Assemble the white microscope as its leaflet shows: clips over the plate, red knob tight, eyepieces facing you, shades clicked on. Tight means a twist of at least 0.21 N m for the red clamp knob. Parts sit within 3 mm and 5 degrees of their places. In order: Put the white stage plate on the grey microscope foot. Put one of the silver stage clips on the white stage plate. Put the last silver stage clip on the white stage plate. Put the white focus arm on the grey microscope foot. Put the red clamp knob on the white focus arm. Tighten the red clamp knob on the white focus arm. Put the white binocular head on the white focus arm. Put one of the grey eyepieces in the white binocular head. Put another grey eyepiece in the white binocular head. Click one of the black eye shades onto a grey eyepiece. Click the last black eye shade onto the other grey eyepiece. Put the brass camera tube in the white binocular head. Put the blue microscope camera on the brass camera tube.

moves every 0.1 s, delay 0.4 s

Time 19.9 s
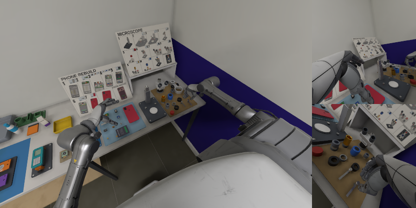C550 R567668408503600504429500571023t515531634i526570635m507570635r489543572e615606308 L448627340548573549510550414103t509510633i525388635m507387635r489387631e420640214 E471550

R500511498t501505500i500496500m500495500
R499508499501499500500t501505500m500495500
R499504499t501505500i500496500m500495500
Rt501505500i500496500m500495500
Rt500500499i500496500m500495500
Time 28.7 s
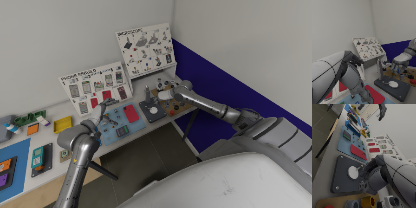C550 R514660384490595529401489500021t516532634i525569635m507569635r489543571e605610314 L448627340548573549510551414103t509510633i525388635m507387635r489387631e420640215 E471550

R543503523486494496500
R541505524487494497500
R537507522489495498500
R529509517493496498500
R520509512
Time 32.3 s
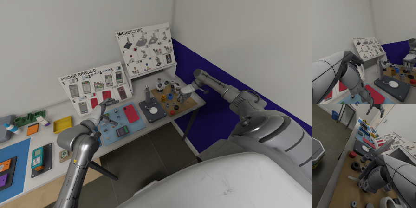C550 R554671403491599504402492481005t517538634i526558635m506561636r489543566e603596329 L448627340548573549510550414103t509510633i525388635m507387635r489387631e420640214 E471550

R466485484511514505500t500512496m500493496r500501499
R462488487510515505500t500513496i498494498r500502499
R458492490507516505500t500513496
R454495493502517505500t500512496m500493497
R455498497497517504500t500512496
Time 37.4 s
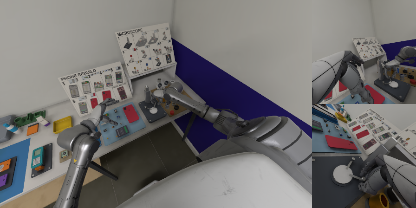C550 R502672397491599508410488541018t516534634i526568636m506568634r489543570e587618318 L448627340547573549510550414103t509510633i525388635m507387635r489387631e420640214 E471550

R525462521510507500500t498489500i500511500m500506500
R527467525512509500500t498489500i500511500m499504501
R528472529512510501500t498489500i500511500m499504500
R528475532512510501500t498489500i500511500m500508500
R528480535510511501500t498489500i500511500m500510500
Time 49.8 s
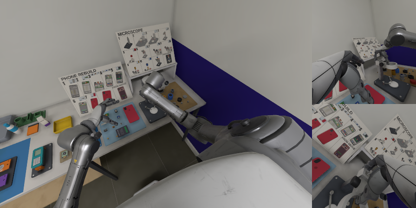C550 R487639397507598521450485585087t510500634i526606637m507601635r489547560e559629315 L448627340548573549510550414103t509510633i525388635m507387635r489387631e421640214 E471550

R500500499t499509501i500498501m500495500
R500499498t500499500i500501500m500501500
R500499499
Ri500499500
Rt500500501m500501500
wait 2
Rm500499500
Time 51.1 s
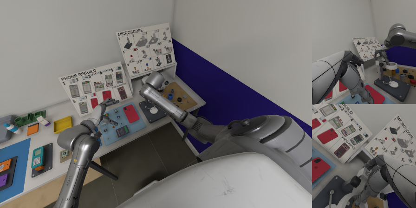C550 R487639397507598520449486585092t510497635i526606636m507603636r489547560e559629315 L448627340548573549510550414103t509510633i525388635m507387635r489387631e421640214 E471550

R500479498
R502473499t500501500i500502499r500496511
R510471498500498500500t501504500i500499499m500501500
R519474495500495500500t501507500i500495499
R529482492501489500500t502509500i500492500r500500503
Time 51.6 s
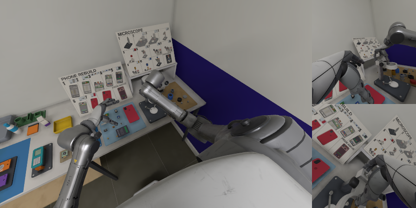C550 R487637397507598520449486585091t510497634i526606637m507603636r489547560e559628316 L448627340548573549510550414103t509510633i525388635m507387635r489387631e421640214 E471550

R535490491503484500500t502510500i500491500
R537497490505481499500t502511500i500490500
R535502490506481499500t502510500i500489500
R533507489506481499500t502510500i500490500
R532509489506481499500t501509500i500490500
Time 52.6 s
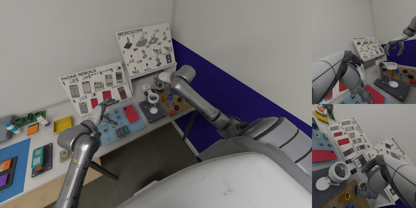C550 R513627391497594533417479552057t514521634i526584636m507604636r489543571e592622311 L448627340548573549510550414103t509510633i525388635m507387635r489387631e420640214 E471550

R520524490494482494500i500498500m500492500
R517525490492483494500m500490500
R513525491491483494500m500489500e507481513
R510525492491483495500m500489500
R508525493490483495500i500499500
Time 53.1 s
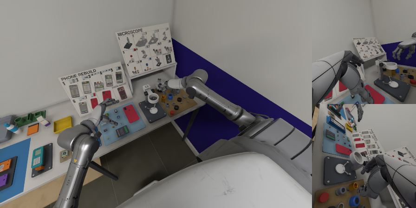C550 R526637385494595531403487521050t514522634i525579635m507598635r489543571e613610306 L448627340548573549510551414103t509510633i525388635m507387635r489387631e420640214 E471550

R506526493489484495500t501514497i499493499m499496499r500500498
R503526494489484496500t500501500i500501500m500499500r500500501
R502529495491484496500t500498500i500502500m500497500r500500501
R501531495492485497500r500500501
R500529495495489498500
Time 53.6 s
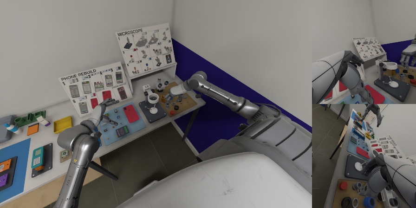C550 R532651381497599515400498492041t514523634i525578635m507582635r489544571e616600312 L448628340547573549510550414103t509510633i525388635m507387635r489387631e420640214 E471550

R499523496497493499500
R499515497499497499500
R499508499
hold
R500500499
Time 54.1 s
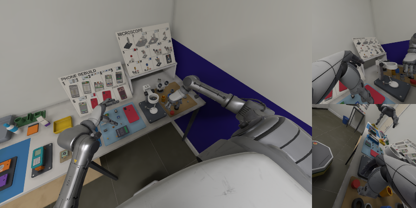C550 R533666378500600501405500468039t514523634i525579635m507579635r489543572e608602320 L448628340547573549510550414103t509510633i525388635m507387635r489387631e420640214 E471550

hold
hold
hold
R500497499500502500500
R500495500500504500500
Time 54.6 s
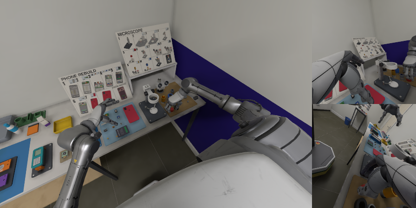C550 R533670378500600500406500467039t514523634i525579635m507579635r489543571e606603321 L448627340548573549510550414103t509510633i525388635m507387635r489387631e420640214 E471550

R499494502500507500500
R499494503501511500500
R499496506501514500500
R499498507500516500500
R499501506500515500500
R499503504501512500500
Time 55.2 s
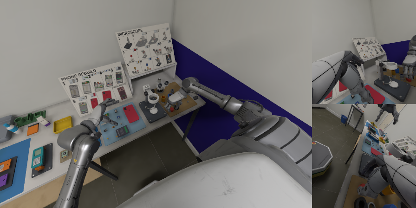C550 R533669379500600500403500474039t514523634i525579635m507579635r489543571e607603320 L448627340548573549510550414103t509510633i525388635m507387635r489387631e420640214 E471550

R499503502501508501500
R499502500
R500501499501502500500
R500500499
hold
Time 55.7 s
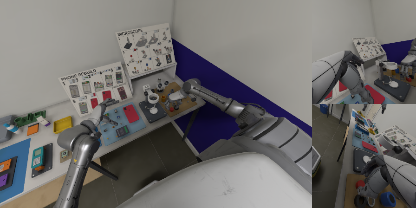C550 R533669383500600500400500498039t514523634i525579635m507579635r489543571e608605317 L448627340548573549510550414103t509510633i525388635m507387635r489387631e420640214 E471550

hold
R500498499500498500500
R500497499500495500500
R500497499500492500500
R499497499500488500500
R499497499500485500500
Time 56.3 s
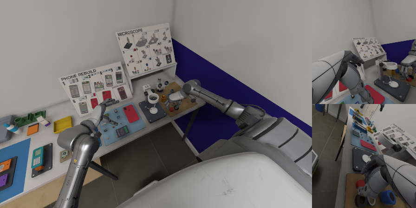C550 R533670383500600501400500501039t514523634i525579635m507579635r489543571e608606315 L448627340548573549510550414103t509510633i525388635m507387635r489387631e420640214 E471550

R499497501500482500500
R500498500500481500500
R500497500499481499500
R500497500499481499500
R499497501500481500500
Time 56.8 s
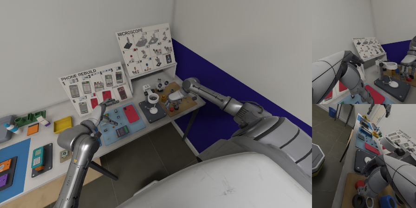C550 R533669383500600501401500484039t514523634i525579635m507579635r489543571e606604320 L448627340547573549510550414103t509510633i525388635m507387635r489387631e420640214 E471550

R499499501500481500500
R500499501500481499500
R500499501500481499500
R500499501500481499500
R499499500500481499500
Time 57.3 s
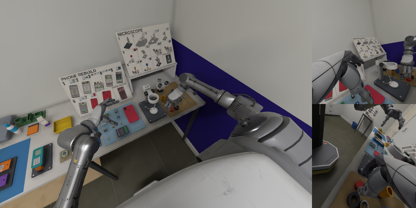C550 R533669384500600501412500452039t514523634i525579635m507579635r489543571e600601327 L448627340547573549510550414103t509510633i525388635m507387635r489387631e420640214 E471550

R499499500500481500500
R499500500500481500500
R500500500500482499500
R499500500500484499500
R499500499500486499500
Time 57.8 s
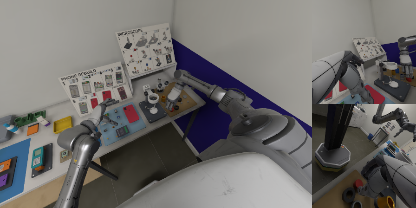C550 R533669385500600500434500425039t514523634i525579635m507579635r489543571e591599334 L448627340547573549510550414103t509510633i525388635m507387635r489387631e420640214 E471550

R500501499500490499500
R500500499500494499500
R500500498500497500500
R500499498
hold
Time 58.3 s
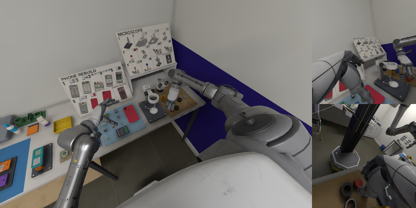C550 R533670385500600500460500408039t514523634i525579635m507579635r489543571e584598339 L448627340547573549510550414103t509510633i525388635m507387635r489387631e421640214 E471550

hold
R499503498
R499507498
R500511498
R500512499501501500500t500501500i500498500m500499500
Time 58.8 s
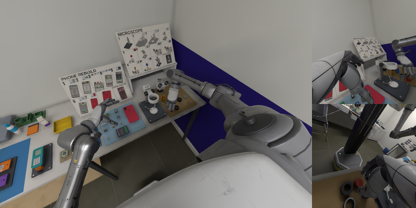C550 R533670385500600500466500406039t514523634i525579635m507579635r489543571e582598340 L448627340548573549510550414103t509510633i525388635m507387635r489387631e421640214 E471550

R500512499t501504500i500495500m500495500
R500510499
R500505498t501504500i500495500m500495500
Rt500503500i500495500m500495500
Rt500503500i500495500m500495500
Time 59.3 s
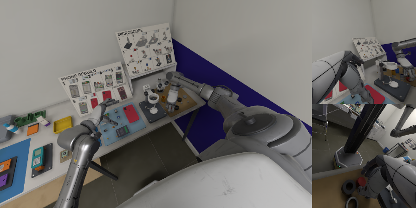C550 R533675385500600500465500406038t514524634i525578635m507578635r489543571e580600339 L448627340547573549510550414103t509510633i525388635m507387635r489387631e421640214 E471550

Rt500503500i500495500m500495500
Rt500498500i500495500m500501500
Ri500494500
Rt501512498i499495499m500494498r500500499
Rt503525494i499492497m499488496r500500497
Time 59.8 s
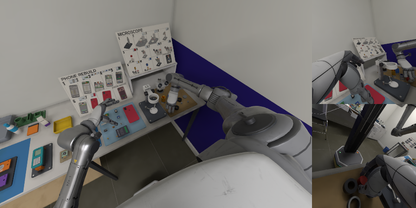C550 R533677385500600501465501406026t515528634i525570636m507571636r489543571e579601339 L448627340548573549510550414103t509510633i525388635m507387635r489387631e421640214 E471550

Rt502522494i499494497m499490496
Rt502520494i499492497m499490497r500500497
Rt502521494i498491497m500489496r500500497
Rt501520494r500500497
R499498499t501520493m500488495r500500497
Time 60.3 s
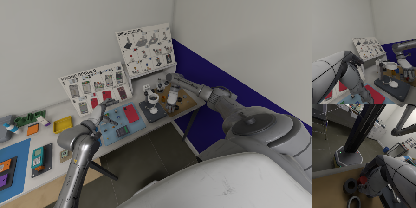C550 R533677385500600501465501406022t515530634i526567636m507570635r489544570e579601339 L448627340548573549510550414103t509510633i525388635m507387635r489387631e421640214 E471550

R499494499t501520493r500501497
R500488498t501520494r500501497
R501478497t501520494r500501497
R502468496502500500500t501520494
R501458495506501501500t501522493i499490496r500501498
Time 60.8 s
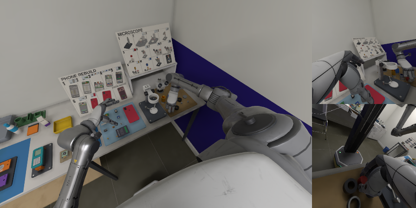C550 R533677385500600501465501406022t515531634i525567635m507570635r489544565e579601339 L448627340548573549510550414103t509510633i525388635m507387635r489387631e421640214 E471550

R499452493511501503500t502525492i498488496m499486495
R494450494514501504500t502527490i498487495m499485493r500501499
R489450497516502505500t502529489i498487495m499484493r500501499
R481452501514503505500t502528489
R476456504511503504500t502528490
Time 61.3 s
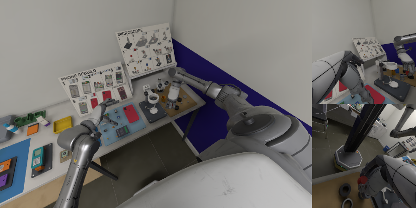C550 R533662384499600507464506407021t515531634i526566635m507570635r489545561e588597338 L448627340548573549510550414103t509510633i525388635m507387635r489387631e421640214 E471550

R469460509505502503500t502528490
R465464512500503501500t502528490
R461469515494504500500t502528490
R458474517489504499500t501528490
R456479519485504498500t501528490
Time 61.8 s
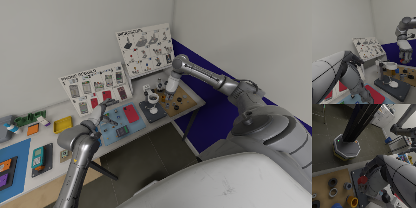C550 R525638386493595531459525412021t515531633i526566635m506570635r489546560e599589336 L448627340548573549510550414103t509510633i525388635m507387635r489387631e420640214 E471550

R454484520484504497500t501528490e434475531
R455489520486504497500t501528490e432474526
R458494520490504497500t501528490e432478518
R466502514494503499500t501528490
R476506509t501528490
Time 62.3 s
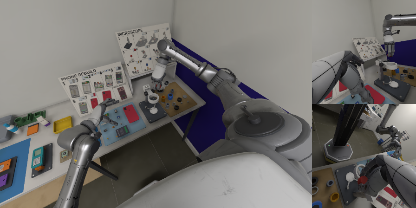C550 R504625394496599514454511412021t515531634i526566635m506570635r489546560e577584349 L448627340547573549510550414103t509510633i525388635m507387635r489387631e421640214 E471550

R488507504501501500500t501528490
R496505501t501528490
Rt501528490
Rt501528490
Rt500528490
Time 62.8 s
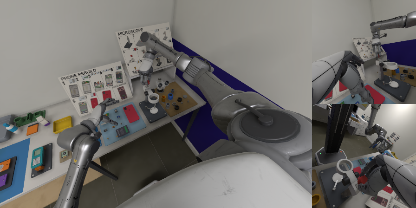C550 R487625402500600499450499413021t515531634i526566635m506570635r489546560e549574356 L449627340548573549511550414103t509510633i525388635m507387635r489387631e421640214 E471550

Rt500528490
R500499498t500528490
Rt500528490
Rt500528490
R500501498t500528490
R501503497t500528490
R501504497t500528490
R501504498t500528490
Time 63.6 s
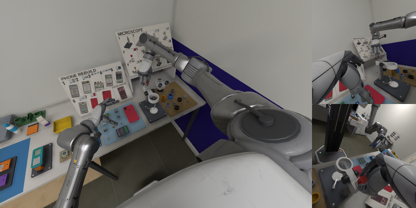C550 R486626403500600500450500414021t515531634i526566635m506570635r489546560e547574356 L449627340548573549510550414103t509510633i525388635m507387635r489387631e421640214 E471550

R500504498t500528490
R500504498t499528490
R500504498t499528490
R500504498t499528490
Rt499528490
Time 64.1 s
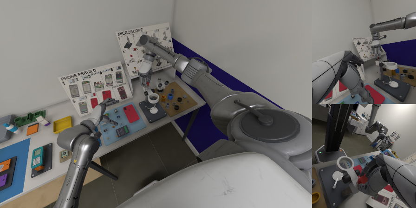C550 R486629402500600500450500414021t515531634i526566635m506570635r489546560e547575356 L448627340548573549510550414103t509510633i525388635m507387635r489387631e421640214 E471550

Rt499528490m501484493
Rt499529489
Rt499529489
R501499498500502500500t499526491i498490497m499486495
R501499497500511500500t498522493i498492498m499488496
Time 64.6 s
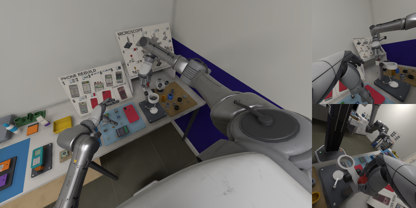C550 R486631402500600500450500414021t515531634i526565634m506570635r489546560e546576356 L448627340548573549510550414103t509510633i525388635m507387635r489387631e421640214 E471550

R500499497500524499500t497519494i498493498m499489496
R500499497501539500500t497517495i498494498m500490496
R501499498501551500500t497515496i499496499m500492497
R501499498500557501500t497514496
R501500498500559501500t496513496
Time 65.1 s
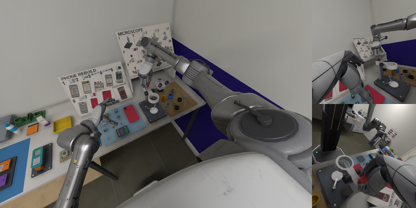C550 R487631402500600500441500419021t515530634i526565635m507570635r489546560e549577356 L449627340548573549510550414103t509510633i525388635m507387635r489387631e421640214 E471550

R501500498501558501500t496513497
R501500497501558501500t496513496
R501500497501558501500t497514496i498493498m499489496
R500500498501558500500t496514496m499488496
R500500498501558500500t496513496i498491497
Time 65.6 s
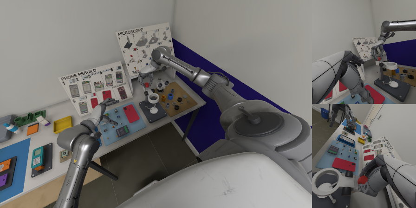C550 R486631402501600500400501499022t515531634i526567635m507571635r489546560e573588348 L448627340548573549510550414103t509510633i525388635m507387635r489387631e421640214 E471550

R501500498500559500500t497510497i499493498m500490497
R501500498500559499500t499503499i500498499m500497499
R502500498500557499500t500499500i499500500m500501500
R502500498501548498500i499501500
R502500498500531498500t500499500
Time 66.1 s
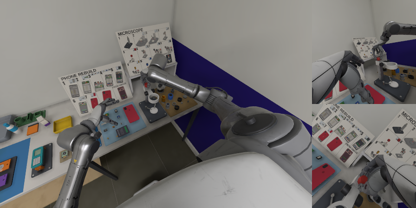C550 R486631402499600500447500585022t516532633i526568636m507572635r489546560e575602339 L449627340548573549510550414103t509510633i525388635m507387635r489387631e421640214 E471550

R501500498500496498500t500499500i500499500m500501500
R502500498500464499500t499497500i500501500m500503500
R503499498500446499500t499494500i499505499m500505500r500499503
R502498498500442500500i499506499m500504500r500499506e551477507
R501499497500441501500i499505499m500501500r500499507
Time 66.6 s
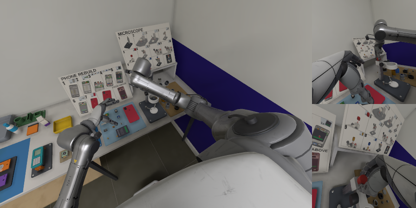C550 R486631403499600500520501598026t515530634i526572636m507574636r489546560e554611336 L449627340548573549511550414103t509510633i525388635m507387635r489387631e421640214 E471550

R500498498500442501500i500502500m500498500r500499506
R501498499499442501500t500500501i500499500r500499505
R501497500499442501500r500499504e504465520
R501497500499442502500
R500496499499442502500t500501500i500499500m500497500r500499501
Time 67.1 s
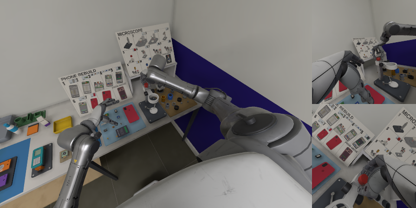C550 R486632402502600500432501573038t514525634i525579635m507578636r489545566e574603339 L448627340547573549510551414103t509510633i525388635m507387635r489387631e420640214 E471550

R499496499499442501500t501505500i500495500m500494500
R499496499499441501500t501506500m500499500
R499497499499441500500i500495500m500500499
R499497498499447500500t501505500i500495500
R499496497499476500500t500503499i500499500m500496499
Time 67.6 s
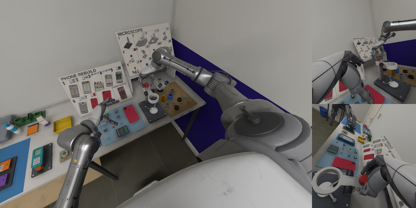C550 R486632402501600501402501480035t514525634i525577635m507577636r489544571e575587349 L448627340547573549510550414103t509510633i525388635m507387635r489387631e421640214 E471550

R499496497500509499500t501513496i499496498m499491498r500500498
R500498497500536499500t502525492i499491497m499487496r500500497
R501498497500551500500t503528490i499489496m499487495r500500497
R500497497500557501500t503530489i499488497m500486495r500500497
R499498497501558501500t503529489i498488496r500500497
